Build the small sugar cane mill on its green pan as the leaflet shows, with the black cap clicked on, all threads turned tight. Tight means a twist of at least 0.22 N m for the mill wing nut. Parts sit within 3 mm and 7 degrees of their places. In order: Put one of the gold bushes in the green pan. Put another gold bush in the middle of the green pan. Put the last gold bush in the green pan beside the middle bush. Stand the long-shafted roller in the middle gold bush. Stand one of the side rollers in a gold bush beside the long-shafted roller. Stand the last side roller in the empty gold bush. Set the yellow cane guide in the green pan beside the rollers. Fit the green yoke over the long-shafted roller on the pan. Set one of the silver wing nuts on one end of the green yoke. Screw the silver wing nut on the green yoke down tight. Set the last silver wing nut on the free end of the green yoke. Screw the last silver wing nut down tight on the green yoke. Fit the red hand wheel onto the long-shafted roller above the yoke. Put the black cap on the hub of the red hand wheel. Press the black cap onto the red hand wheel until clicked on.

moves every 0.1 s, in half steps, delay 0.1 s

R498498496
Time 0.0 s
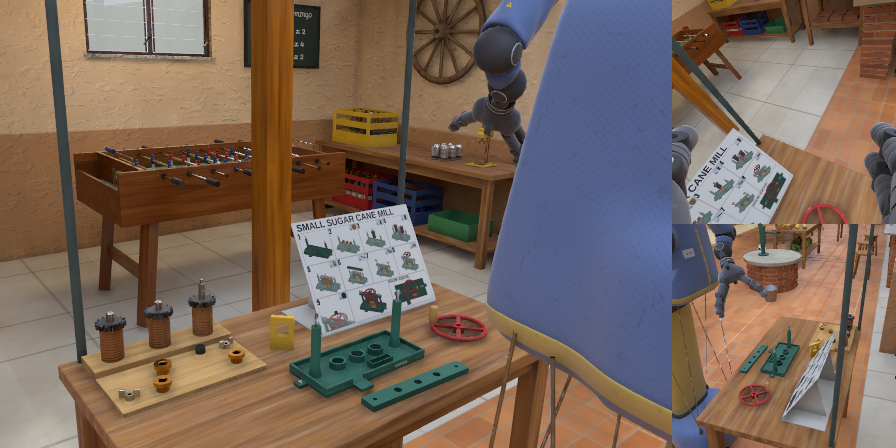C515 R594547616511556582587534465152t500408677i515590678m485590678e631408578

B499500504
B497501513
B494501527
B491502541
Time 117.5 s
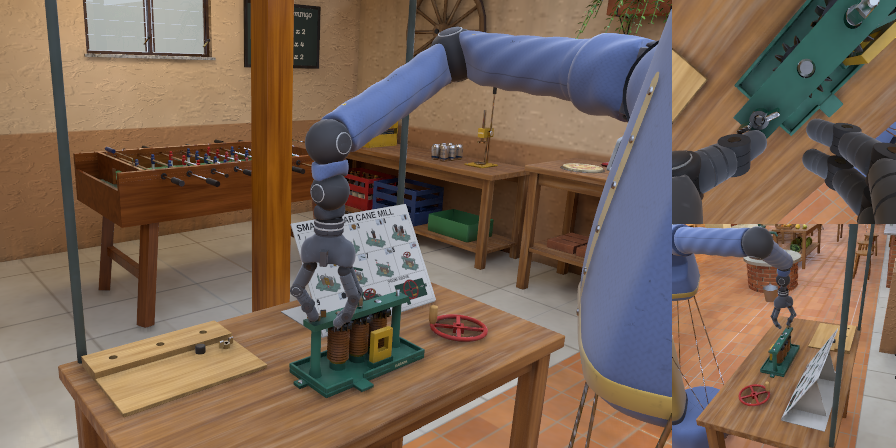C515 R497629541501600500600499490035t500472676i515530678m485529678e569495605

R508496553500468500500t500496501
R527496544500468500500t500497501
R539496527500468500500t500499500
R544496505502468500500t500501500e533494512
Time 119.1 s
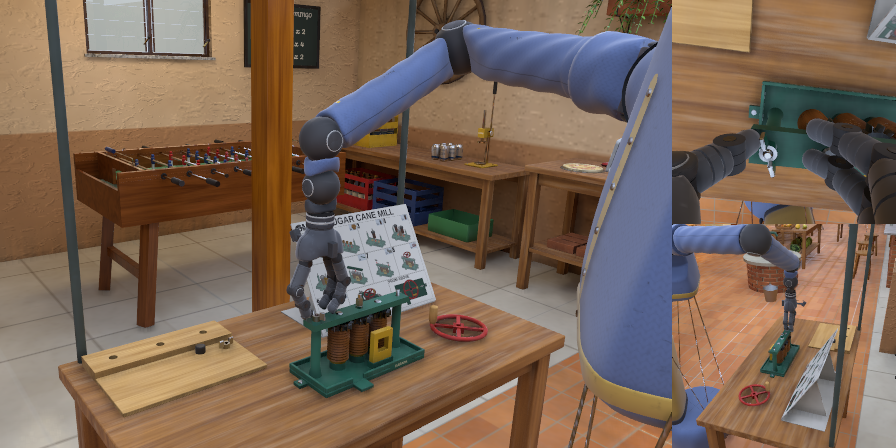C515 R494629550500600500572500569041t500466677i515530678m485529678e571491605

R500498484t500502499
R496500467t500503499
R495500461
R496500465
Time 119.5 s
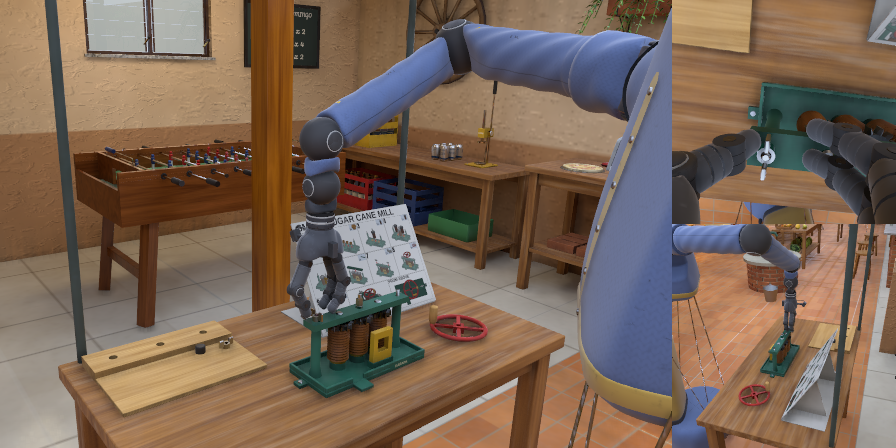C515 R494629547500600500573500569039t500468677i515530678m485529678e568491604

R499498474t500501500
hold
hold
hold
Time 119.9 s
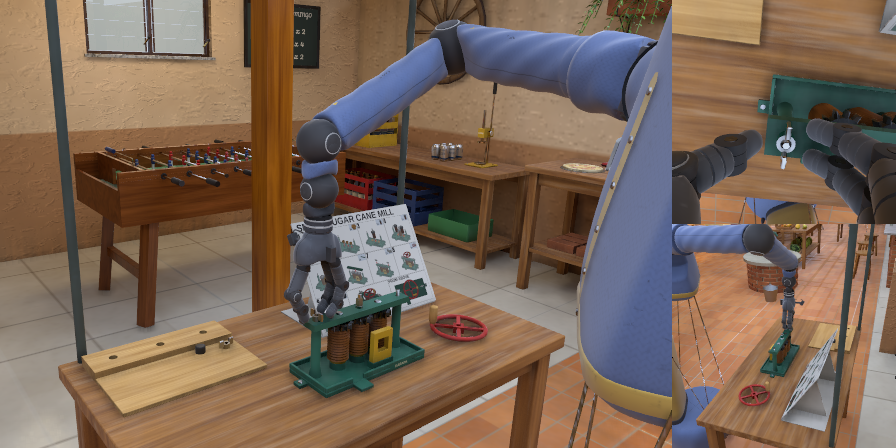C515 R494630543500600500573500569038t500469676i515530678m485529678e566491603

R500498496
R500498496
hold
R500496496500502500500
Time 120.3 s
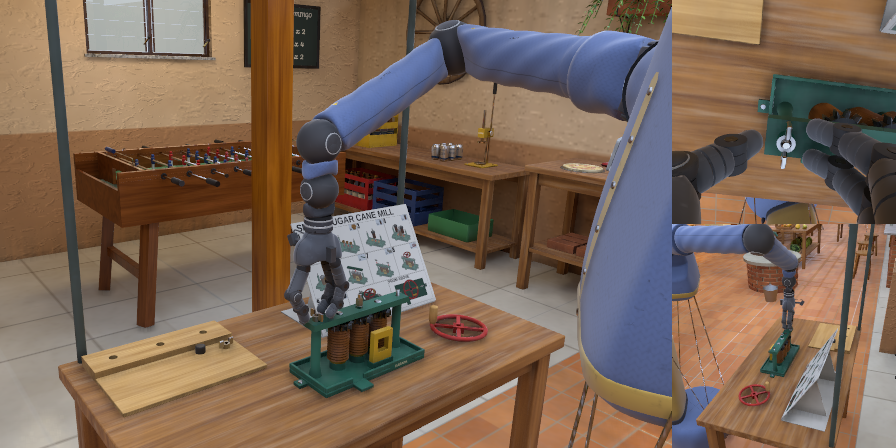C515 R493630543500600500573500569038t500469676i515530678m485529678e566491603

R500496496500508500500
R501498494500512500500
R503498494500512500500
R502498496500510500500
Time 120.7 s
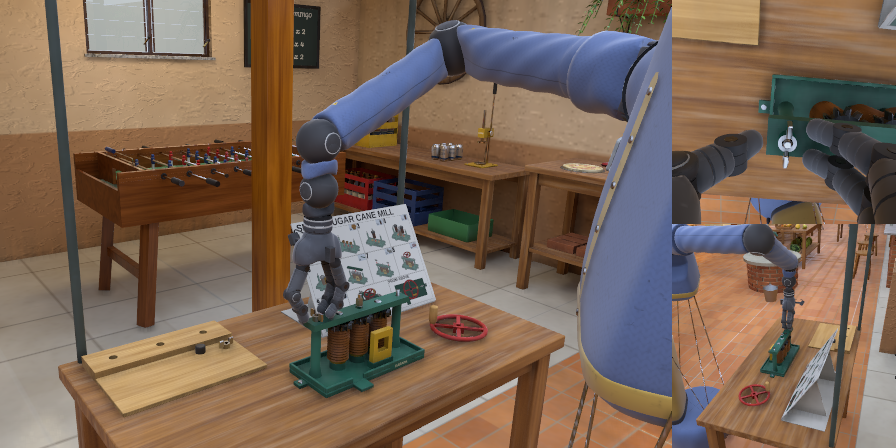C515 R493630543500600500577500564038t500469676i515530678m485529678e566492603

hold
hold
hold
Rt500505500i500494499m500496500
hold
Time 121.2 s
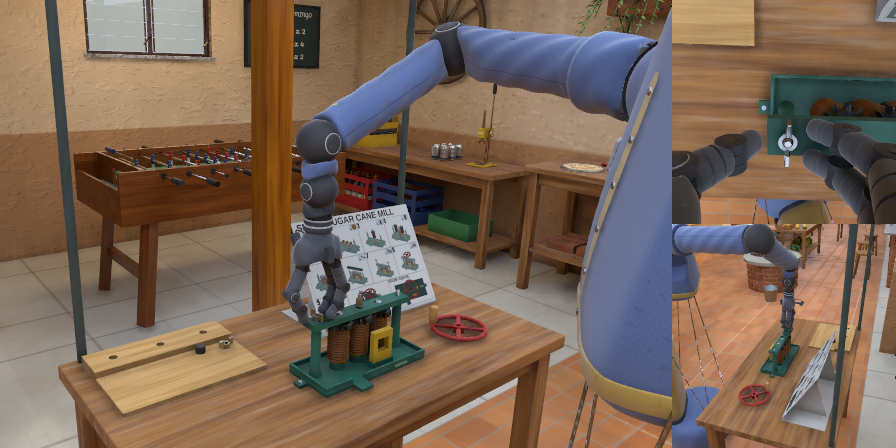C515 R493630543500600500579500562038t500469676i515530678m485529678e566492603

hold
Rt500505500i500495500m500496500
Rt500505500m500496500
Ri500496500m500496500
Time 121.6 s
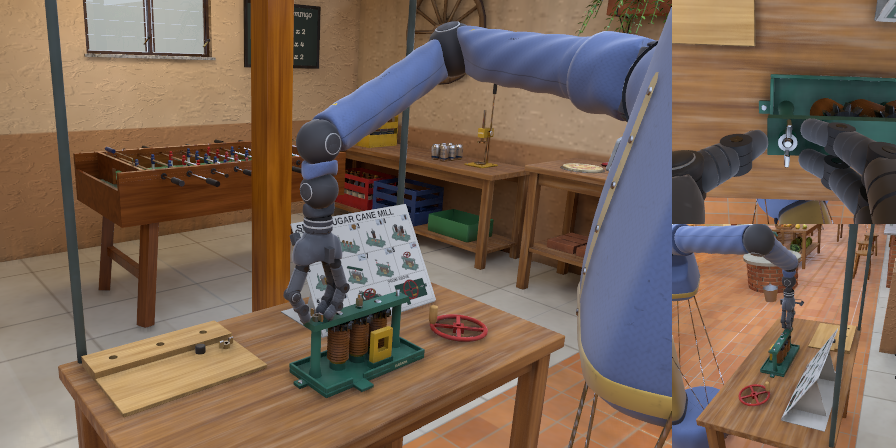C515 R493630543500600500579500562026t500475676i515523678m485524678e566492603

Rt500505500i500496500m500496500
Rt500504500i500496500m500496500
Rt500504500i500496500m500496500
Rt500505500i500496500m500496500
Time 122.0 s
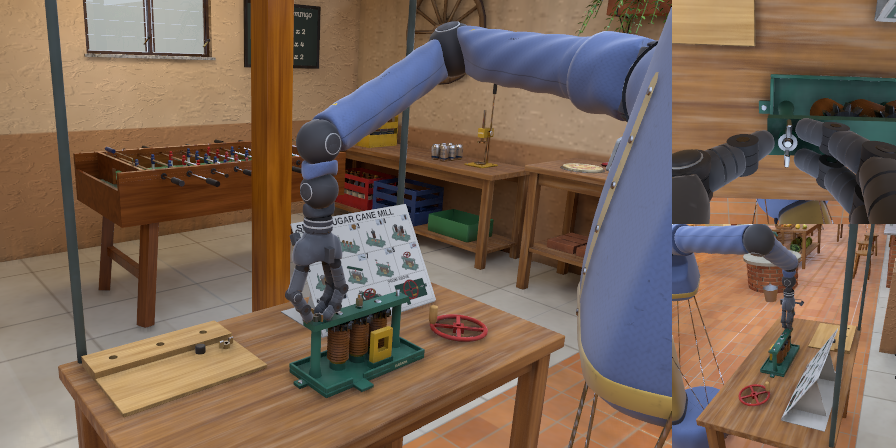C515 R493630543500600500579500562016t500481676i515519678m485520678e566492603

Ri500496500m500496500
Rt500504500i500496500m500496500
Rt500499500i500496500m500496500
Rt500501500i500499500m500501500
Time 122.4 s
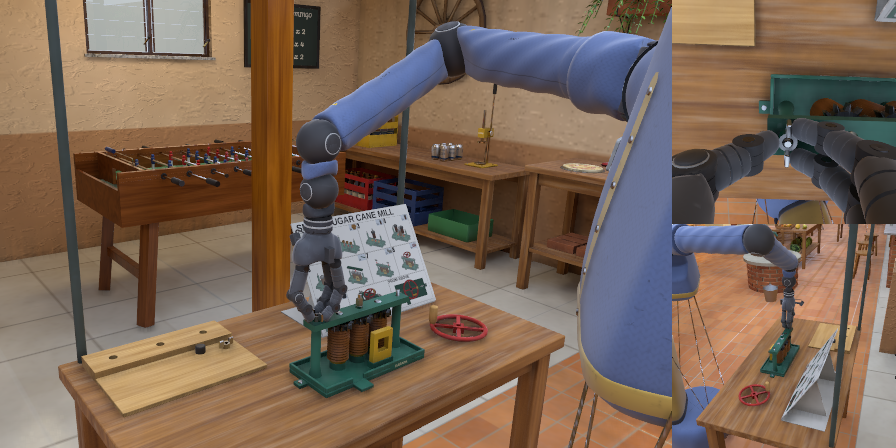C515 R494630543500600500579500562009t500484677i515515678m485515678e566492603

Rt500512495i500492497m500492497
Rt500524489i500484493m500484493
Rt500530483i500477488m500477489
Rt500528484
Ri500476488m500477489
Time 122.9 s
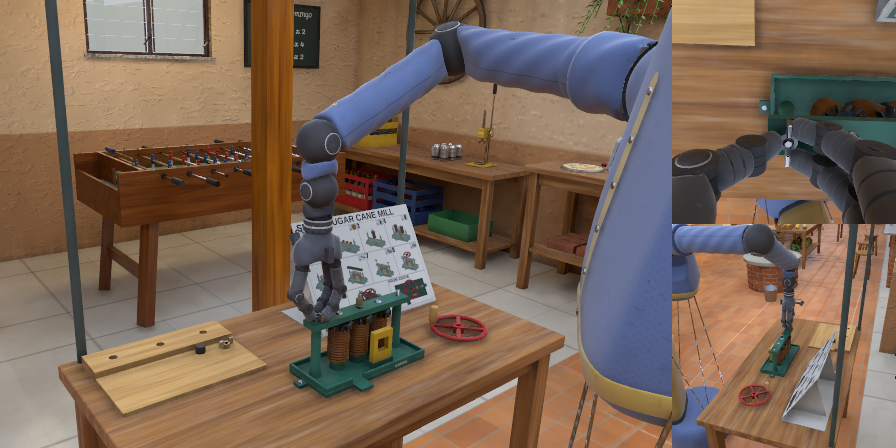C515 R493630543500600500579500562004t500488675i515514678m485515677e566492603

Rt500524488i500475488m500476489
Rt500519490i500477489m500477489
hold
hold
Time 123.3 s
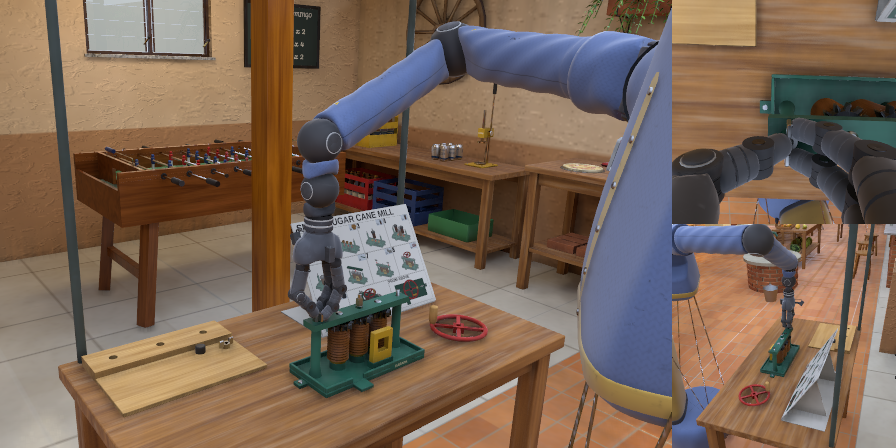C515 R493630543499600499579501562000t500495672i515514678m485514678e567492604

R500500498502526498500e494504497
R500500498502556498500
R500500498500582498500
R502500498500596498500e503518504
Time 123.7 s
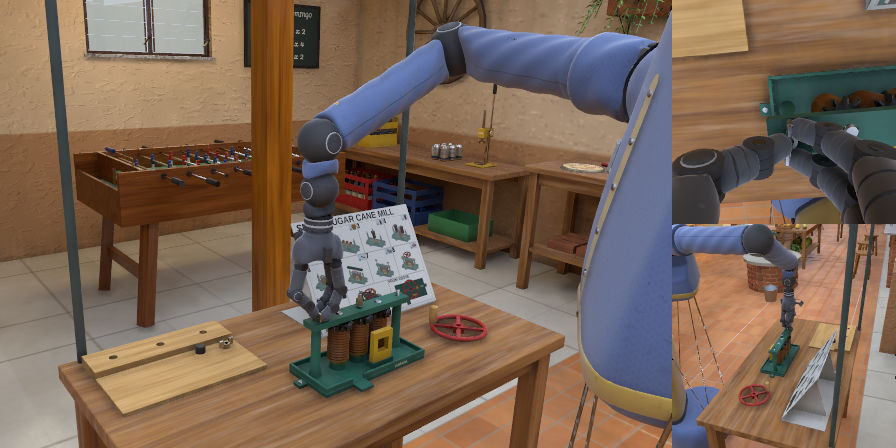C515 R493630543499600500592501540000t500495672i515514678m485514678e568494604

R502500498500602498500
R502500498500602498500
R502500498500602498500e502520502
R502500496500602498500
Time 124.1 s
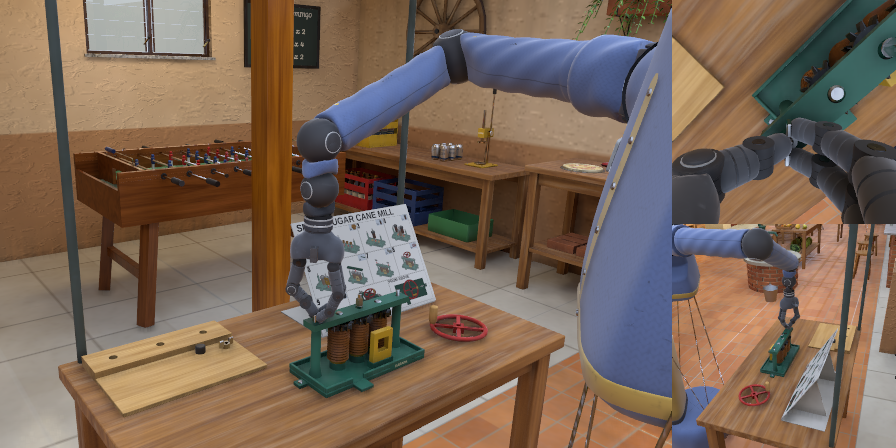C515 R493630544499600500595501469000t500495672i515514678m485514678e569497605

R502500496500596498500
R502500496498588498500e504520502
R502500496498574498500
R503500494498560500500
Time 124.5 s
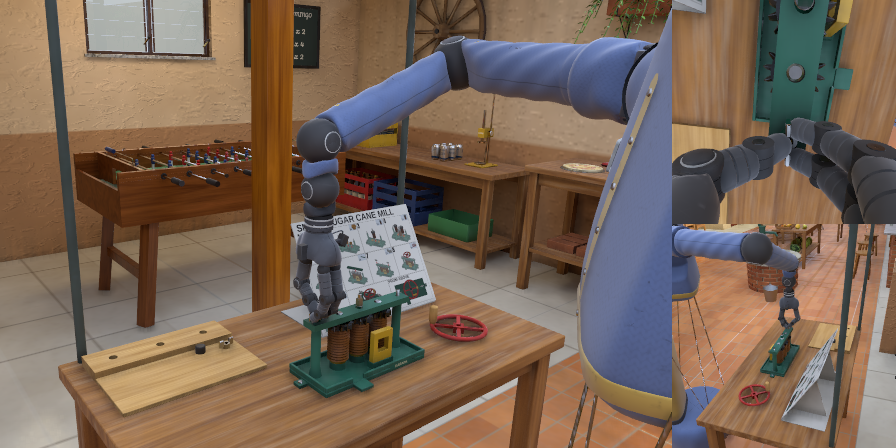C515 R494629544500600500557500418000t500495672i515513678m485514678e570500606

R503500494498552500500
R503500494498550500500e502510500
R503500494498548498500
R503500494498548500500
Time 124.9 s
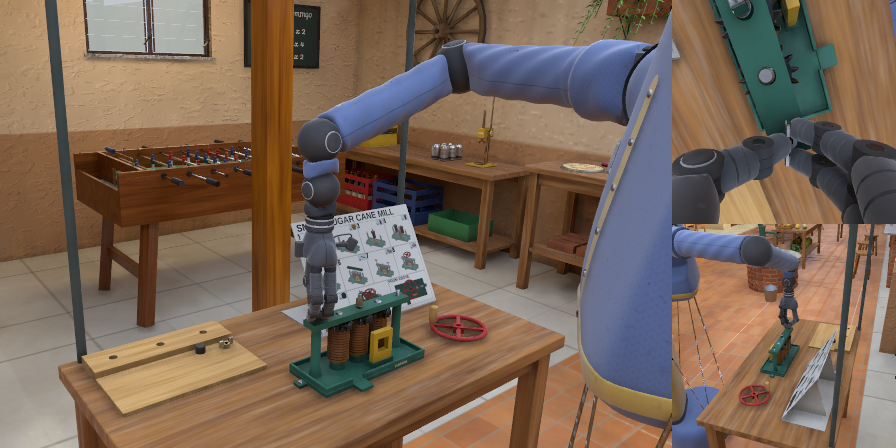C515 R494629544499600501523501403000t500495672i515513678m485514678e570501606

R503500494496550500500
R503500494496550500500
R503500494496550500500e504510500
R503500494498548500500
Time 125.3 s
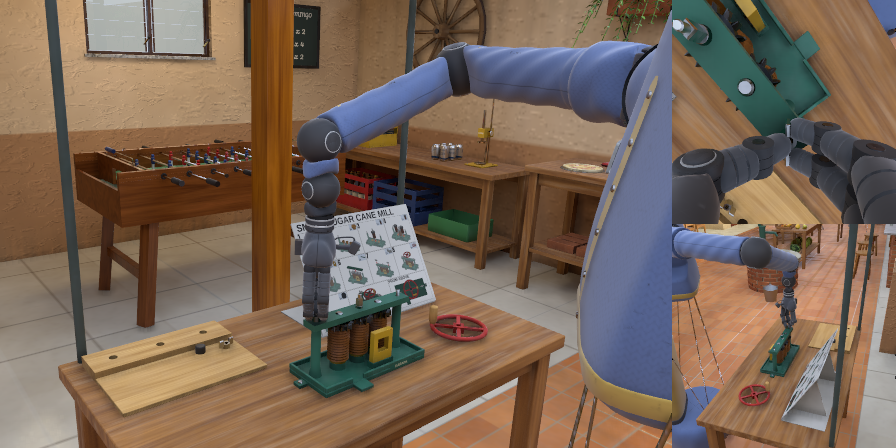C515 R494629544500600501488501401000t500495672i515513678m485514678e571503606

R501500494498548500500
R501500494498550502500
R503500494498550502500
R503500494498550502500t500521488i500481491m500476488
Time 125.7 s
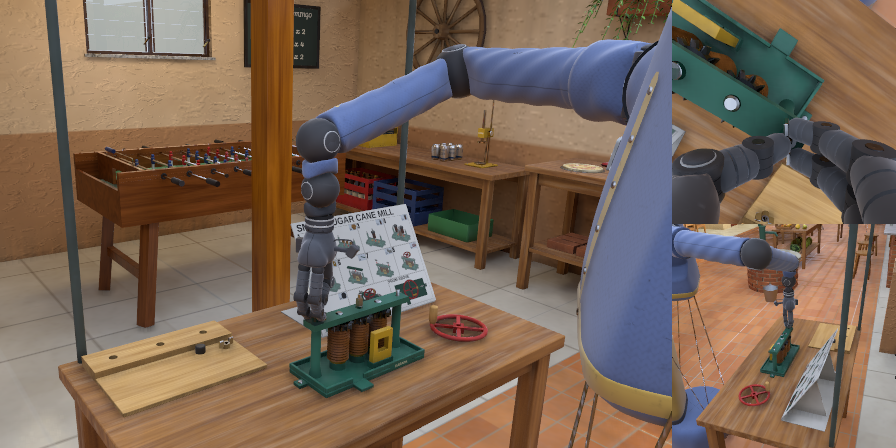C515 R494629544500600501451501413000t500494672i515511677m485515678e572505607

R503500494496550500500
R503502494496550500500e507506505
R503502494498542500500
R503502492498530502500i500483492m500473487
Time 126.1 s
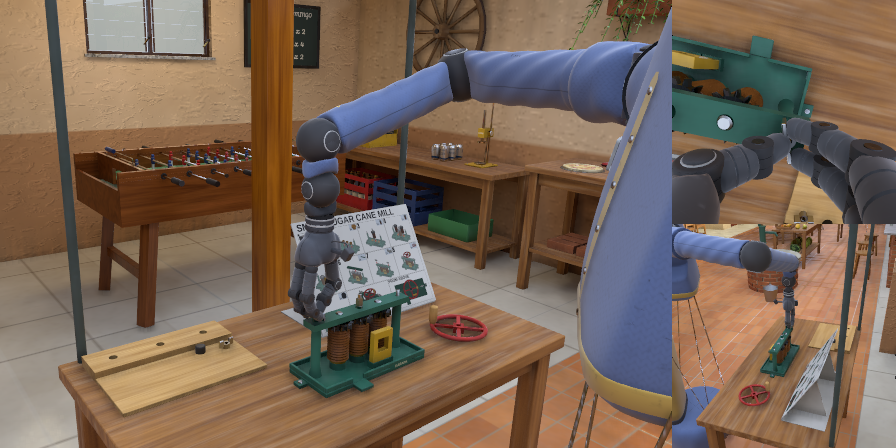C515 R494629544500600501428501430000t500494672i515510677m485517678e571505607

R500496498500496500500
hold
R500498498
hold
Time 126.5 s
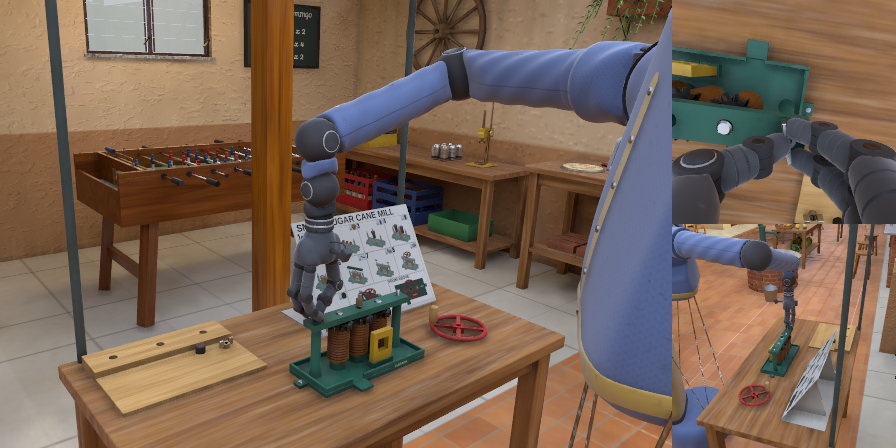C515 R494629544501600501429502430000t500494673i515510677m485516678e571506606

hold
Rt500517491i500488494m500480491
Rt500506497i500496498m500493497
Rt500499500i500501500m500501500
Rt500498500i500502500m500502500
Rt500496500i500503500m500503500
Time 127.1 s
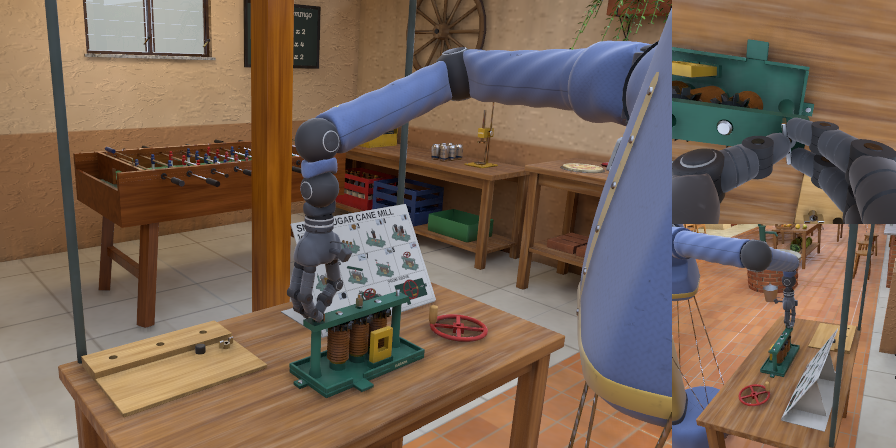C515 R494629544501600501428501430000t500494672i515511678m485517679e571506606

Rt500495501i500504500m500504500
Rt500481503i500515500m500511499
Rt500477504i500516500m500508499
R502498496t500475504i500511501m500505500
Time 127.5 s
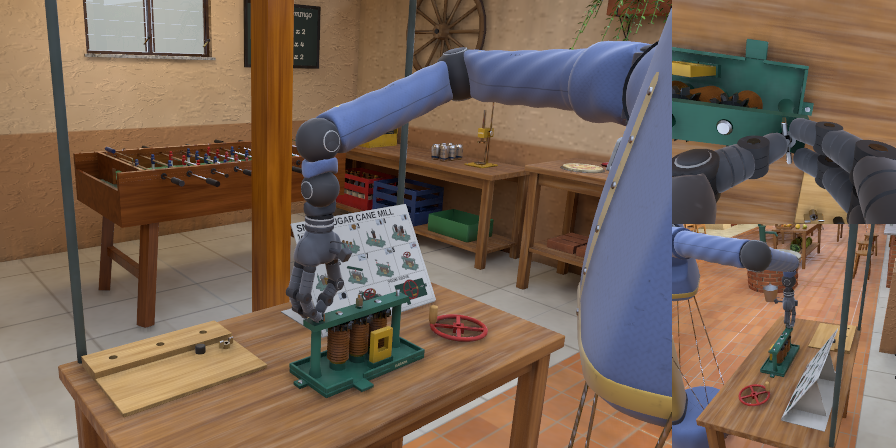C515 R494629544501600501428501431016t500484674i515520677m485524678e572506607

Rt500491502i500504501m500501500
Rt500500501
Ri500499500
Rt500503500
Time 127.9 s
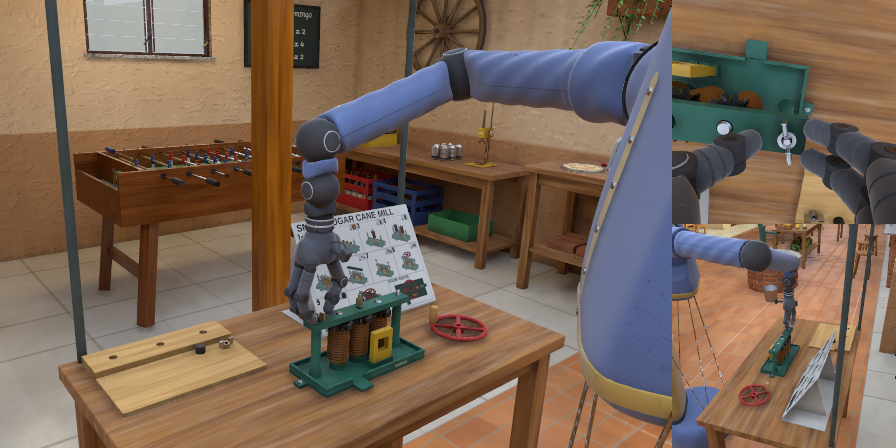C515 R494629544500600501428501431035t500470677i515527678m485527678e572506607

hold
R500494498
R500482498
R494468501502498502500e502474500
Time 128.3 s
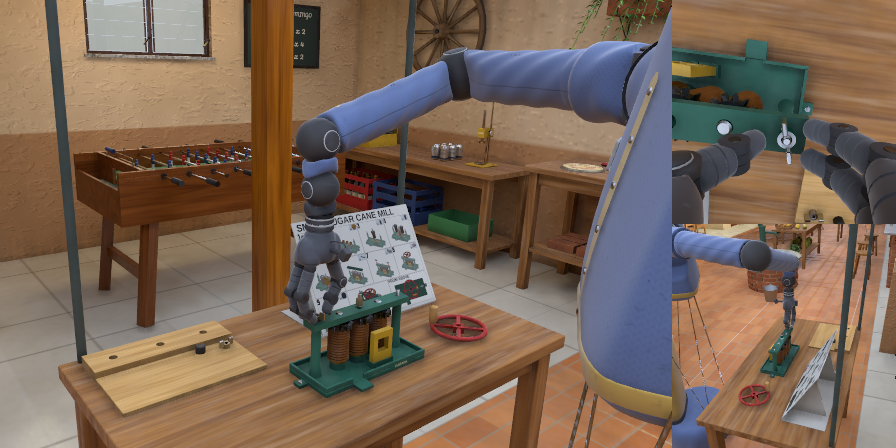C515 R494628544500600501428501431033t500472677i515527678m485527678e572505607

R472470515507498513500e508470503
R446482530512498522500e508486503
R429504542515496530500e511512505
R418520547516494532500e509522505
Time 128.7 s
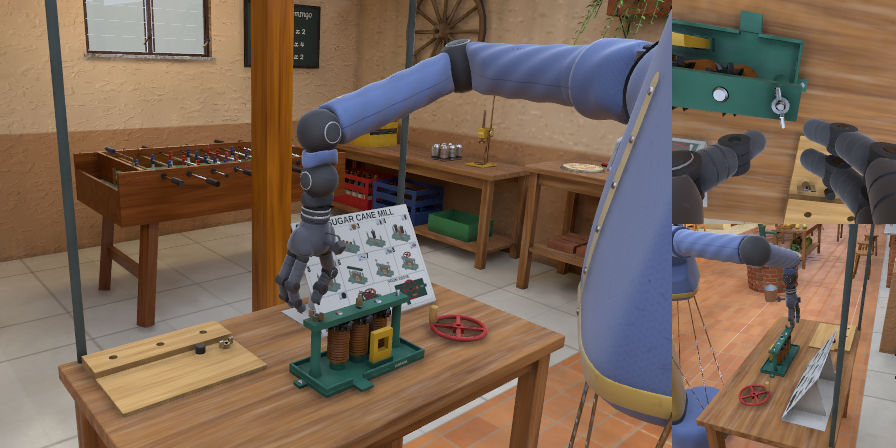C515 R484625550487599507430496429033t500472677i515527678m485527678e573502607

R413532550515494528500
R411534550510496521500
R413536550505496509500e473526491
R411538550500494498500e452520478
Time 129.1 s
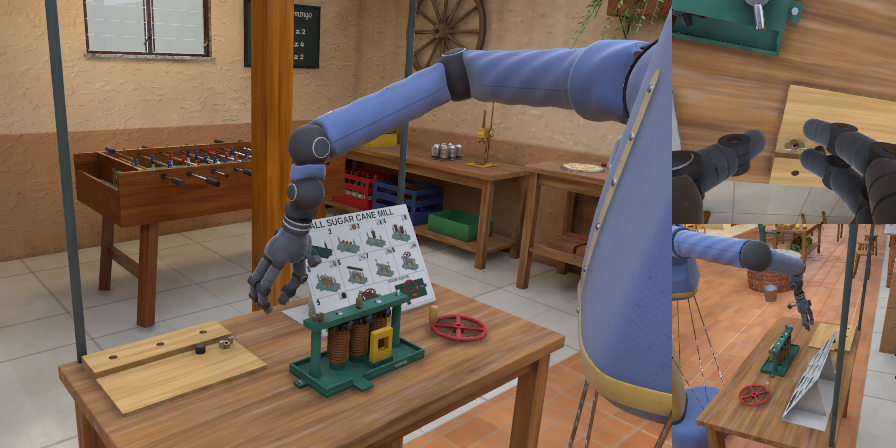C515 R466633561474596513433492426032t500472677i515527678m485527678e569507606

R410540548494494485500e428520463
R414544548489494476500e407526449
R420542543485496470500e393524433
R435544535485496470500
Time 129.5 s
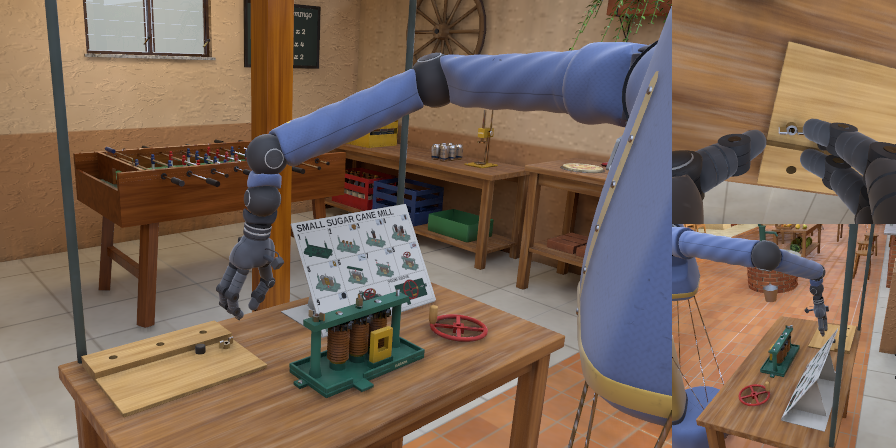C515 R448643572490599505435497424032t500472677i515527678m485527678e551511595

R455530523490498481500
R478524512495500491500
R493508505500500498500
hold
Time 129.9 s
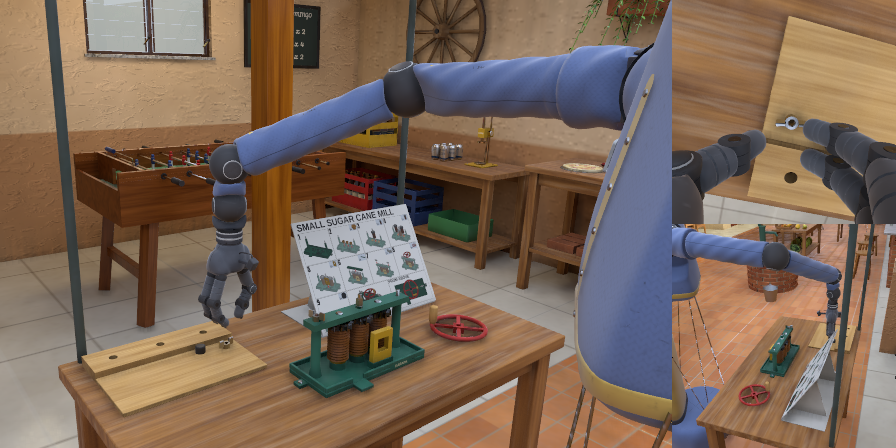C515 R442648575500600499436499423032t500472677i515527678m485527678e540515587

hold
R500498496
hold
hold
